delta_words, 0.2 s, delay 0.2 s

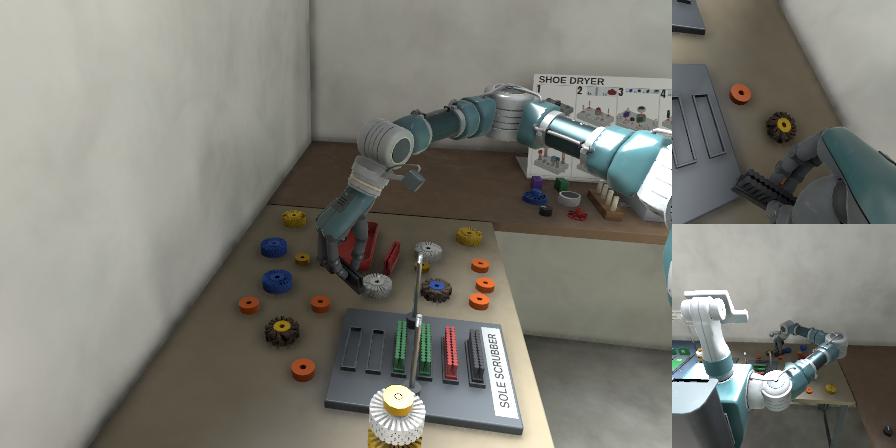R 25 441 708, 13 99 6, -87 14 -48, 11, tips 15 35 124, 24 61 125, 7 62 125, -10 42 56, -22 41 52. Base. Camera 538, 0 45 89, 100 -1 0

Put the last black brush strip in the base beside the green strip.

R right 16 near 58 tipaway 3 cw 18 tipright 3 close 11t502515495i499492498m500493497r499501499l500501499
